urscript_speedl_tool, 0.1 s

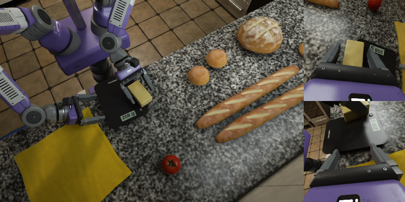R -246 697 297, 74 57 35, 43 0 -91, 94. L -67 671 341, 44 67 -59, -80 0 -60, 82. Camera 724, -4 91 42, 100 4 0

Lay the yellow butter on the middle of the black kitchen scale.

speedl(in_tool([0.000, 0.000, 0.000, 0.00, 0.00, 0.00]), a=5) # right
rq_move(0) # right
speedl(in_tool([-0.004, 0.007, 0.030, 0.00, 0.00, 0.00]), a=5) # left
rq_move(81) # left
